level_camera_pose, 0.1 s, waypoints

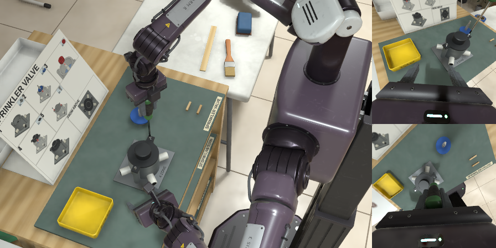R -96 1174 896, 0 100 0, 77 0 64, 29. L -107 1305 664, -44 64 63, 82 0 58, 76. Base. Camera 1434, 1 81 58, 100 -1 0
R476794474500600500577500564029 L473826416456564563582500558076 B500500500

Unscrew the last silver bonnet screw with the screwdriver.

R476794474500600500600500504000
